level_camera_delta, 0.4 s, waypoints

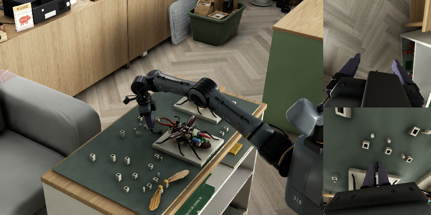R -26 1204 1752, 23 97 -2, 10 -1 99, 13. L 196 1404 930, 0 100 0, -55 0 84, 94. Base. Camera 2110, 1 54 84, 100 -2 0

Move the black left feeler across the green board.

R509539500499500500500 L500500500 B500500500
